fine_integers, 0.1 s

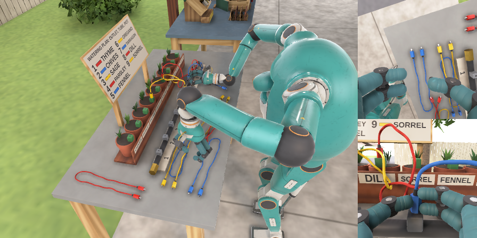R 562 -310 71, 100 0 1, 0 -100 7, 6, tips 0 -14 131, 12 8 131, -12 10 131. L 368 419 232, 3 1 -100, 94 -34 2, 26, tips 0 22 129, 12 -21 130, -12 -21 130. Base. Camera 190 1028 933, 25 -72 -65, -96 -25 -8
56217,-30962,7098,21683,803,22007,577,0,-1380,13074,1152,844,13072,-1152,969,13086,36768,41867,23161,25648,18018,413,2622,0,2183,12906,1152,-2149,13031,-1151,-2150,13030,0,0,0

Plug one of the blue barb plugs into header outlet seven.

56156,-30936,5517,21826,820,21878,0,0,595,11619,1151,-638,12103,-1152,-725,12056,36873,41833,23134,25654,18024,400,2625,0,2149,12872,1152,-2169,13032,-1151,-2169,13032,3,2,1
